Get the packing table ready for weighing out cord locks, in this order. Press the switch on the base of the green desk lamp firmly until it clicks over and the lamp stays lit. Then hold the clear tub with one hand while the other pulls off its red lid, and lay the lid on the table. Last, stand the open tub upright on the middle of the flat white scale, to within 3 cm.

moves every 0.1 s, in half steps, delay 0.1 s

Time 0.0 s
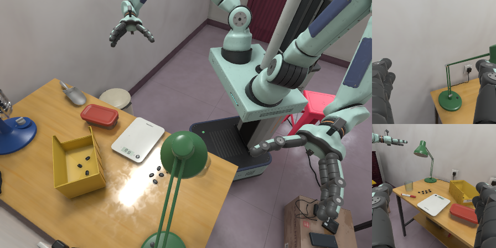C551 R447631484519507402402501481153t500408677i515590678m485590678e499567563 L566601301426507433433496574152t500592677i515409678m485409678e621520393

hold
L494508500500502497500t500496500i500504500m500504500
L486518499502504493500t500493500i500508500m500508500
L470536497505510488500t500490500i500510500m500510500
L456556496507514483500t500489500i500510500m500510500
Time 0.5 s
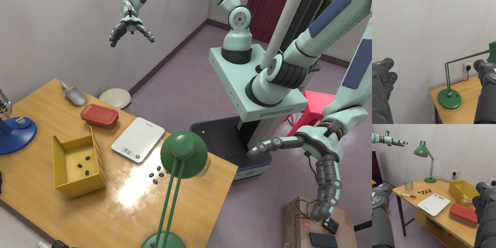C551 R447631484519507402402501481153t500408677i515590678m485590678e499567563 L563605300424512436435498576145t500585677i515417678m485417678e621521391

L444572496509518479500t500490500i500510500m500510500
L435582496510520475500t500492500i500511500m500511500
L434586497510520475500t500494500i500511500m500511500
L435588498512518477500t500495500i500504500m500504500
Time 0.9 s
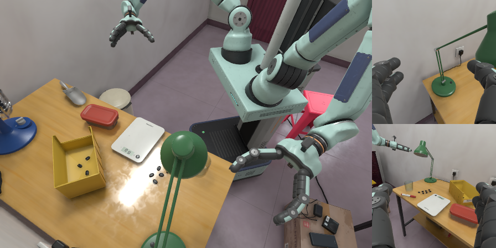C551 R447631484519507402402501481153t500408677i515590678m485590678e499567563 L550622300419528448446502584121t500574677i515430678m485430678e617525378

L435590498512518477500t500494500i500504500m500504500
L435590498510518478500t500502500i500501500m500501500
L433588500510518478500t500496501i500508500m500508500
L432588498509518479500t500501500i500502500m500502500
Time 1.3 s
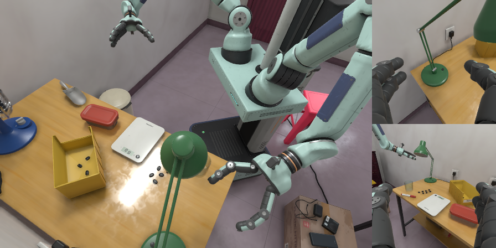C551 R447631484519507402402501481153t500408677i515590678m485590678e499567563 L536641300419544462459503591115t500572677i515434678m485434678e610532365

L432586498509518479500t500496499
L431586499507518481500t500495499i500502500m500502500
L428584499508518482500t500488500i500508500m500508500
L426584501507518483500t500499500i500499500m500499500
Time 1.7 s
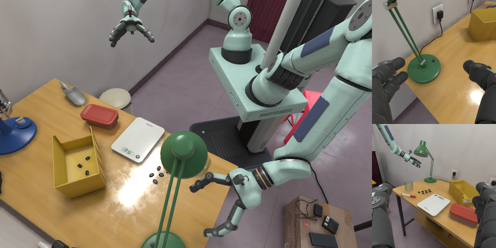C551 R447631484519507402402501481153t500408677i515590678m485590678e499567563 L522660300421557476472502596104t500565677i515438678m485438678e600542352

L425582499505518485500e450558448
L422580499505518485500e448562452
L425572496504518486500
L429564498502518487500
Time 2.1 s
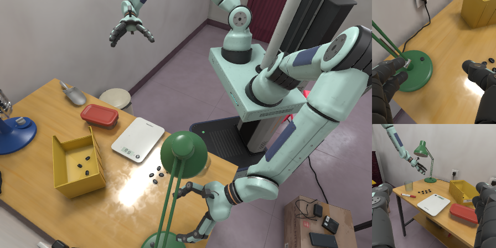C551 R447631484519507402402501481153t500408677i515590678m485590678e499567563 L506677300425565489486501599108t500566677i515435678m485435678e589555342

L443548499502514490500
L462532499502508493500
L480516499500504497500
L492506499
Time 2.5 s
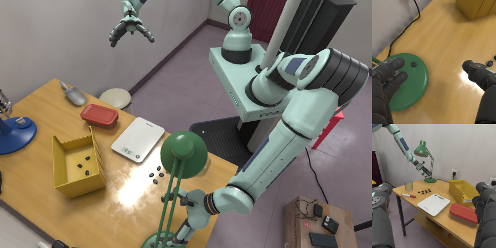C551 R447631484519507402402501481153t500408677i515590678m485590678e499567563 L497685300428569495493500600109t500566677i515435678m485435678e581563339

hold
hold
L500500500
L487506501
L474514501
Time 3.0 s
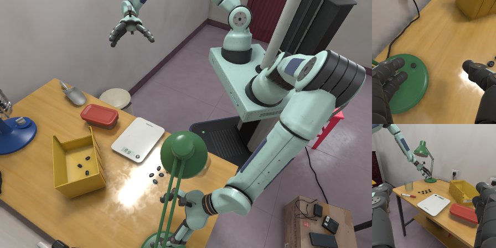C551 R447631484519507402402501481153t500408677i515590678m485590678e499567563 L496685300428569495493500600109t500566677i515435678m485435678e580563339

L453526501
L443534502
L453540501
L474540501
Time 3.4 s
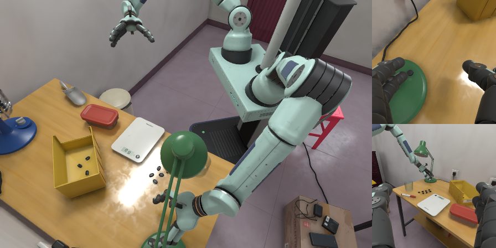C551 R447631484519507402402501481153t500408677i515590678m485590678e499567563 L487691300428569496494500600109t500566677i515435678m485435678e574571337

L492534499
L500526500
L503516500
Lm500499500
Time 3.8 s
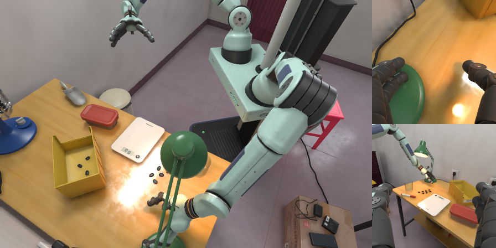C551 R447631484519507402402501481153t500408677i515590678m485590678e499567563 L484696300428569494493501600109t500566677i515435678m485435678e572574335

hold
Lm500498500
hold
L505506503
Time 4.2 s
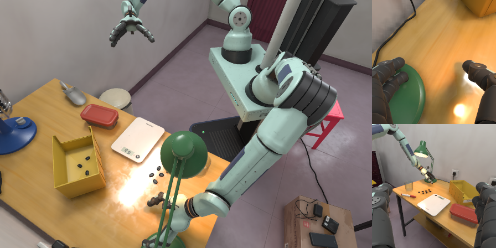C551 R447631484519507402402501481153t500408677i515590678m485590678e499567563 L484696300428569494494502600108t500567677i515435678m485436678e572574335

L507492508m500497501
L512480526506500500500
L518470554504502505500
L519470579502504506500m500501500
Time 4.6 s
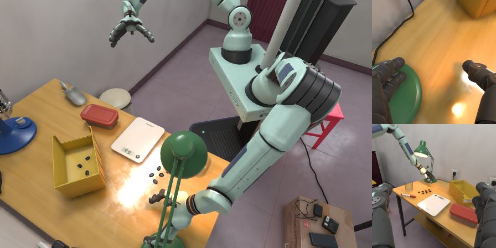C551 R447631484519507402402501481153t500408677i515590678m485590678e499567563 L487693305427568495494500600110t500567677i515435678m485432679e575570337

L514480599502506506500m500502500
R499502498501500502500t500503500i500497500m500497500 L507490608501506504500
R498506491504498502500t500507500i500493500m500493500 L499494612500506503500
R496510483507494505500t500510500i500490500m500490500 L488496611500508503500
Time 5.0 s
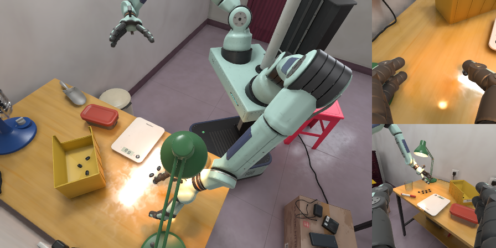C551 R447632483520508402402500480153t500411677i515587679m485587679e499567563 L488690327425566498497500600109t500567677i515435678m485434678e574562342

R495514473512492508500t500511500i500490500m500490500 L480496608500508503500e467486526
R493520464518488511500t500509500i500490500m500490500 L473498606500508500500e461490528
R490522455520486514500t500508500i500490500m500490500 L464496605500508500500e455488534
R489528451522486516500t500506499i500491499m500491499 L457494603500510497500e448490540
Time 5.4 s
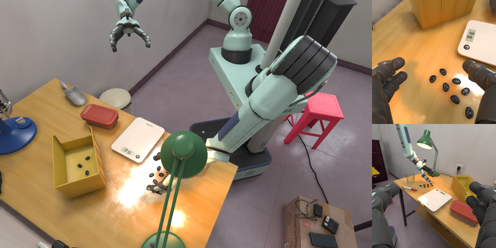C551 R446636476526520406404496472128t500424677i515574679m485574679e496567556 L483689349424565502503501600109t500567677i515435678m485434678e566560348

R488530450522486516500t500506499i500497499m500497499 L452494600500510497500e446490544
R489528448522484516500t500505500i500497500m500497500 L446492597500508497500e444492549
R489526448523484514500t500501501i500496501m500496501 L441494594499508496500e445494553
R489528448524484516500t500497500i500498500m500498500 L437494592499510496500
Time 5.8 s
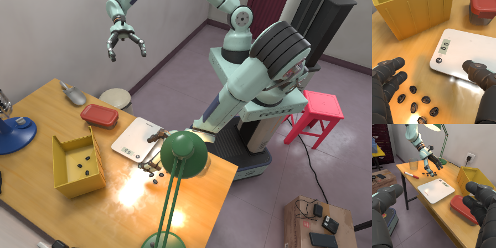C551 R443642466534538414409491460117t500429677i515568678m485568678e492569545 L472688370426567506509501600109t500567677i515435678m485434678e554558358

R489528448523486517500t500500499 L436492591499510496500
R491528447522486516500t500503500i500499500m500499500 L433492587499510496500
R489528448522484516500t500511501i500493501m500493501 L432494586499510496500
R489528448523484517500t500502500i500501500m500501500 L429496583499512496500e447502573
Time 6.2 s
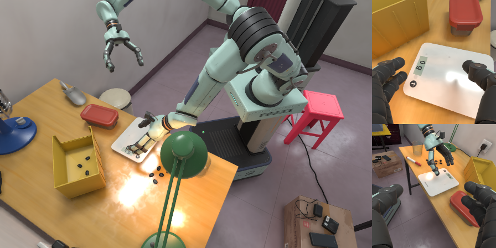C551 R442648457537552423414488450115t500430677i515567678m485567678e491570535 L460686386428569511516501599109t500567677i515435678m485434678e546557368

R489526448522486516500 L429498583500512497500e446504578
R492524454520488514500i500504499m500504499 L432500580502512496500e451508575
R493522461518488511500 L438502572502510496500e462512557
R495516467514490509500 L451502556500508497500e472514535
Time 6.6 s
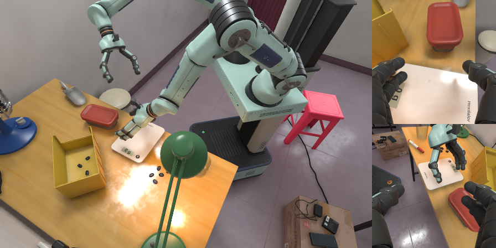C551 R439654446539568438422488438114t500431677i515567678m485567678e489573519 L444687405432571518525500597109t500567677i515435678m485434678e533559386

R497512479509494508500 L468502539499506498500e482512521
R498506489 L483500523500504500500e489506515
R500502497501500502500 L494500511
hold
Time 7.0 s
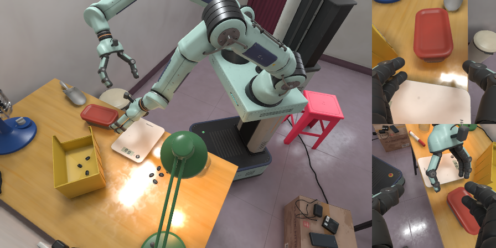C551 R439656443538572442424488436114t500431676i515568678m485568678e489574515 L439687411433572520528500596109t500567677i515435678m485434678e530560389

hold
hold
L490510504
L477522507
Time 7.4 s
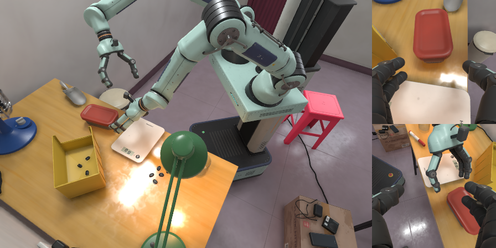C551 R439656443538572442424488436114t500431676i515568678m485568678e489574515 L439688411433572520528500596109t500567677i515435678m485434678e530561389

L460538511
L447546515
L445546516
L448540513t500499500i500501500
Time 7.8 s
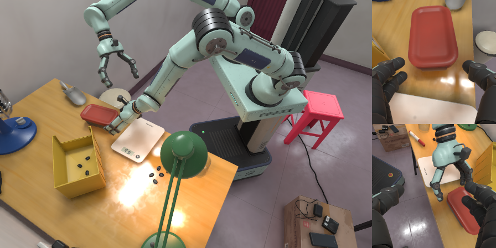C551 R439656443538572442424488436114t500431676i515568678m485568678e489574515 L429697414433572520528500596109t500567677i515435678m485434678e523572392

L458528513t500495500i500504500m500504500
L470520508t500492500i500508500m500508500
L484510503t500490500i500511500m500511500
Lt500492500i500511500m500511500
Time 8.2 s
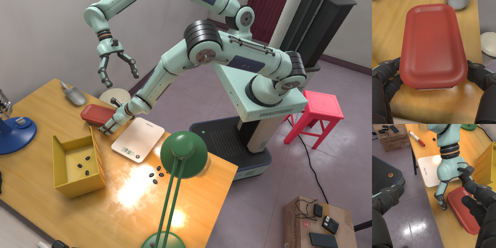C551 R439656443538572442424488436114t500431676i515568678m485568678e489574515 L422701416433572520528500596096t500560677i515442678m485441678e519578393

Lt500494500i500511500m500511500
R500500500 Lt500495500i500511500m500511500
Lt500495500i500512500m500512500
Lt500494500i500505500m500511500
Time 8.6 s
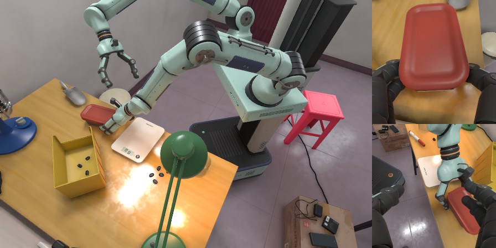C551 R439656443538572442424488436114t500431676i515568678m485568678e489574515 L422701416433572520528500596077t500553677i515454678m485453678e519578394

Lt500501500i500499500m500505500
Lt500500499i500501500m500500499
Lt500492499i500508499m500505499
Lt500483498i500514498m500512498
Lt500477497i500518497m500517497
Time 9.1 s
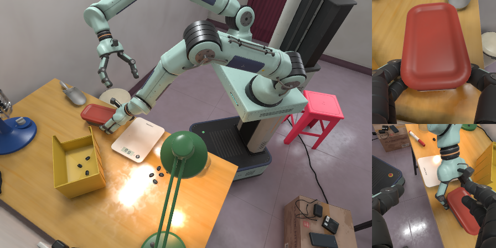C551 R439656443538572442424488436114t500431676i515568678m485568678e489574515 L422701416433572520528500596073t500551676i515455678m485457678e519578394

Lt500479497
Lt500478497i500519497m500518497
R499502496503498503500 L503492500
R498506489504496505500 L508482501500502500500
R496512477508492509500 L521470497498508501500
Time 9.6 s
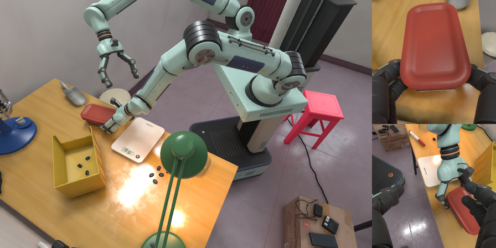C551 R439656442538573443425488435114t500431676i515568678m485568678e489574514 L422700416433572520528500596070t500550676i515456678m485458678e520577393

R492518467513488512500 L539462493497514503500
R492524454517484517500 L560464490497520503500
R491528447518482521500 L580478491498528504500
R488530447520482523500 L586492489497530505500
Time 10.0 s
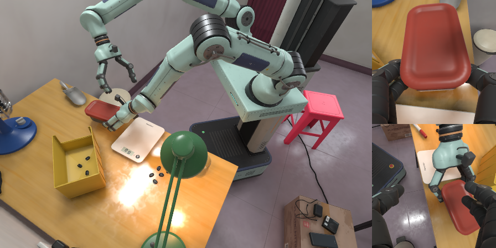C551 R437661435536581454433488427114t500431676i515568678m485568678e490579502 L432694414434571525538502592070t500550676i515456678m485458678e527569384

R489526451518484521500 L580496491497528505500
R493522461514488517500 L561498494497522503500
R495514476509492511500 L543500497498516501500
R497508487505496506500 L524500497500510500500
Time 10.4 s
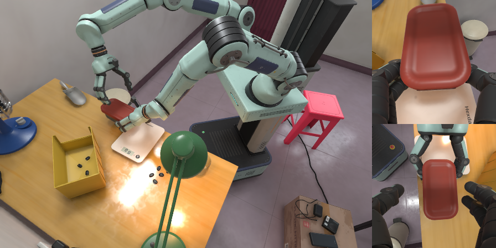C551 R435666426529590468443489419114t500431676i515568678m485568678e491586490 L447693413438570535554506584070t500550676i515456678m485458678e533567375

hold
L504500502
hold
hold
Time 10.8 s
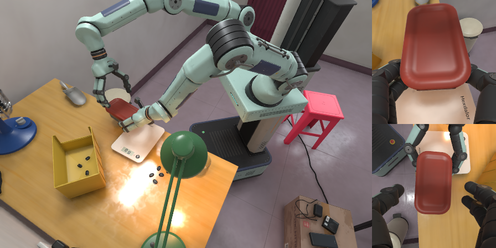C551 R435667425527591469444489418114t500431676i515568678m485568678e492586489 L449693413439570537557506582070t500550676i515456678m485458678e534567374

R505510496
R506522492502498499500 L500498500501500502500
R512538487503498495500
R517550483505498493500
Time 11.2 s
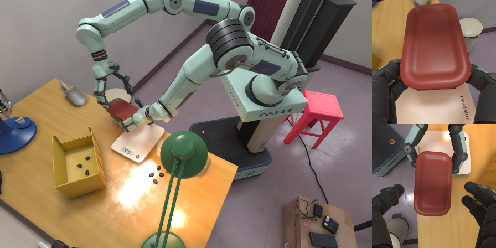C551 R436670424528591470444490418114t500431676i515568678m485568678e491589488 L449693413439570537557506582070t500550676i515456678m485458678e534567373

R517554483 L500500500
R515550484502500499500t500504500i500498500m500498500
R514538488t500508500i500494500m500494500
R511526491t500511500i500491500m500491500
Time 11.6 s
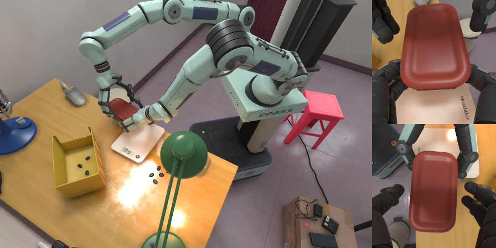C551 R439681421531591472444494417112t500433676i515567678m485567678e491595485 L449693413439570537557506582070t500550676i515456678m485458678e534567373

Rt500510500i500489500m500489500
Ri500488500m500488500
R500500500500500500500t500492500i500494500m500494500
Rt500498500i500497500m500497500
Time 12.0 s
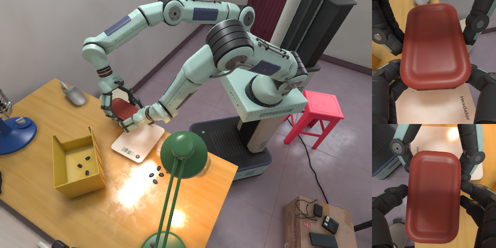C551 R440683420531591472444494417094t500441676i515557678m485557678e491596484 L449693413439570537557506582070t500550676i515456678m485458678e534567373

Rt500509500i500493500m500493500
Rt500519500i500485500m500486500
Rt500519500i500484500m500484500
Rt500522499i500479499m500479499
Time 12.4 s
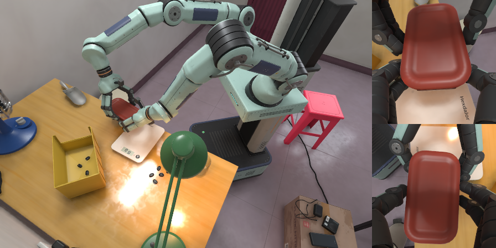C551 R440683420531591472444494417092t500441677i515555678m485555678e491596484 L449693413439570537557506582070t500550676i515456678m485458678e534567373

Rt500522498i500479498
R501494502m500480498
R501486502
R501478502
R501470502
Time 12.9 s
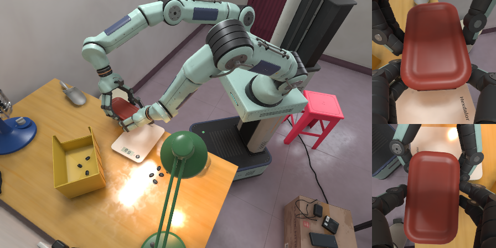C551 R440682420531591472444494417092t500441677i515555678m485555678e491594485 L449692413438569537557506582070t500550676i515456678m485459678e534567373

R501468502
R503468503
R501474502
hold
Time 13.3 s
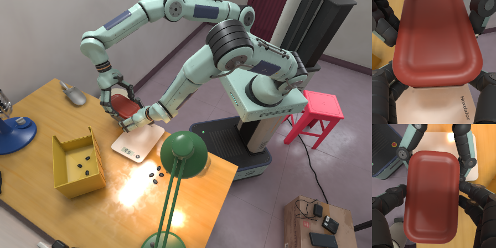C551 R440675420531591472444494417092t500440677i515554678m485554678e492590485 L449693413439570537557506582070t500550676i515456678m485459678e534567373

hold
hold
R496500501499504498500 L509500492500496500500
R490500498500512497500 L520500480502492499500
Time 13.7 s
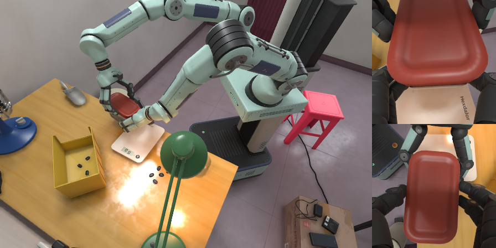C551 R440675420531591472444494417092t500440677i515554678m485554678e492591485 L449693413438570537556506582070t500550676i515456678m485459678e534567374

R482502497500520497500 L535498467502486499500
R475504495502528499500 L548498455503480497500e520476496
R469504495502534499500 L561498445505476496500
R465504493500536497500 L567500437503474495500
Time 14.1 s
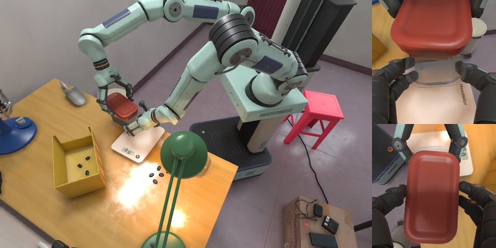C551 R436675420528591468431496427092t500440677i515554678m485554678e491593486 L457693405436570531546504588070t500550676i515456678m485459678e538562373

R462504493500538497500 L564500439503474495500
R464506495500538497500 L553500451503478497500
R464514495500538497500 L538500464502484499500
R465530493500538497500 L524500476502490499500e511494491
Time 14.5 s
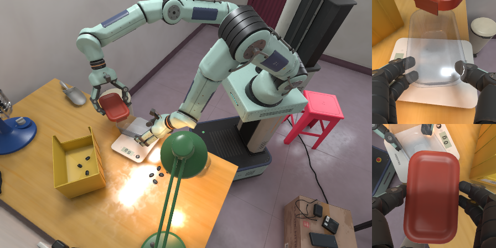C551 R428676418521590462414498448092t500440677i515554678m485554678e490596486 L470693393433571521531501595070t500550676i515456678m485459678e542558372

R469560495499534498500 L511500491e509498492
R475584495500530500500 Le505500496
R483596496500524500500
R486586496500518500500t500517499i500486499m500486499
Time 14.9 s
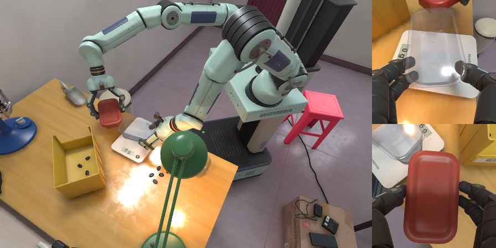C551 R422690417513590458405500470092t500440677i515554678m485554678e489605486 L472693391433572520528500596070t500550676i515456678m485459678e543558371

R492566499500510500500t500506500i500495500m500495500
R497542500t500499500i500501500m500501500
R500518500498502501500
R501508502i500501500m500502500
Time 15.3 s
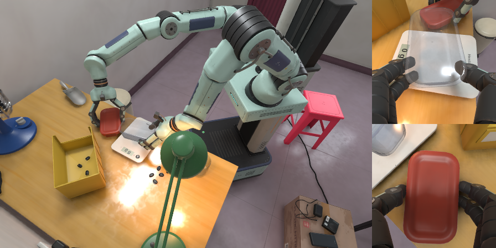C551 R421701416510590457403500476095t500438676i515555678m485554678e488611486 L472693391433572520528500596070t500550676i515456678m485459678e543558371

Rt500501500i500501500
Rt500498500i500503500m500505501
Rt500495500i500508500m500512501
Rt500493500i500508500m500515501
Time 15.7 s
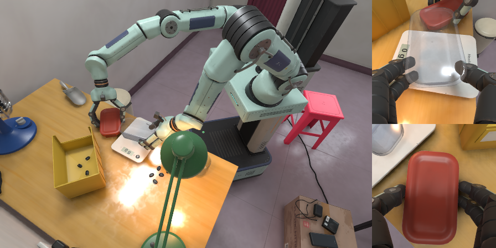C551 R421702416509590457403499477097t500436676i515557678m485554677e488610486 L472693391433572520528500596070t500550676i515456678m485459678e543558371

Rt500496500m500516500
Rt500500501i500503500m500513500
Rt500503500m500510499
hold
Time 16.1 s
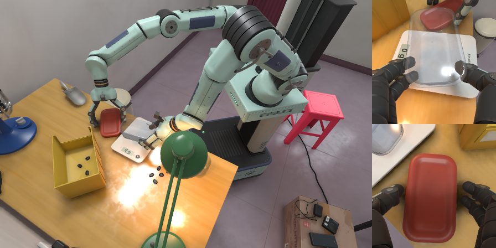C551 R420702416509590457403499477111t500432677i515564678m485567678e488610486 L472693391433572520528500596070t500550676i515456678m485459678e543558371

Rm500504500
Rm500502500
Rm500501500
Rm500499500
Rm500498500
Rm500497500
hold
Rt500498500i500502500m500497501
R504498505t500495500i500505500m500501501 L500502500
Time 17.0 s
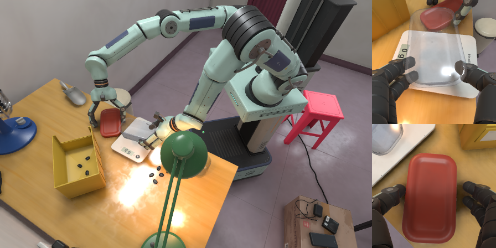C551 R420702416509590457403499477110t500434677i515564678m485569677e488610486 L472693391433572520528500596070t500550676i515456678m485459678e543558371

R502488509t500491500i500509500m500505501 L499504498
R503470516500500500500t500490500i500510500m500508501 L499508498
R508450522498500504500m500506500 L500510497
R518442521495500507500m500502500 L502508499
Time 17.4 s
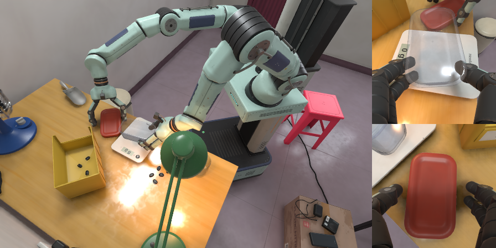C551 R421698419509590457403498477127t500425677i515573678m485575678e488601489 L471694391433572520528500596070t500550676i515456678m485459678e542559371

R527446519494500508500e512396526 L502506499
R532454515494500508500 L499506498
R534456515494500511500 L499506498t500483498i500514498m500513498
R537454515492498512500 L499506498t500494500i500505500m500504500
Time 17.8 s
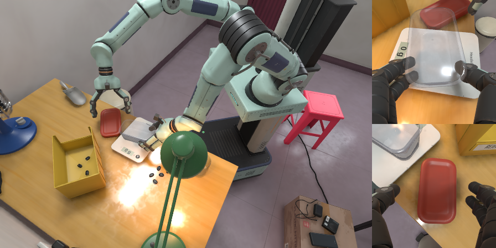C551 R426687422503588453403491477130t500423677i515575678m485576678e491580495 L471696390433572520528500596070t500550676i515456678m485459678e541560370

R539450517491498511500 L500506500t500501500i500499500m500499500
R530460513494500508500
R519474510497500505500 Lt500501500i500499500m500499500
R508488503
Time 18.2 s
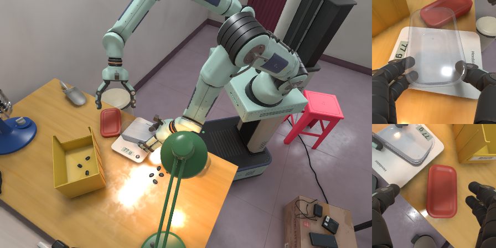C551 R433678425496585448404482478130t500423677i515575678m485576678e495567503 L471697390433572520528500596074t500552677i515454679m485457678e540561370

Lt500502500i500497500m500497500
Lt500506500i500492500m500491500
Lt500511499i500489499m500483499
Lt500511500i500487499m500478499
